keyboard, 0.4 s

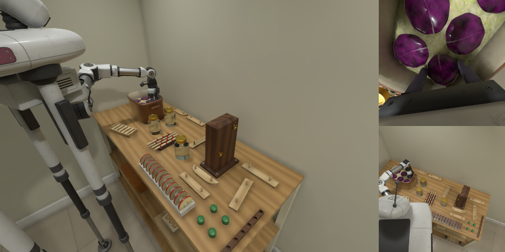R -278 532 1203, -1 100 0, 12 0 99, 75. Base. Camera 1456, -2 53 85, 100 4 0

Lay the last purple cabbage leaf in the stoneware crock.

> d1 f2 z10
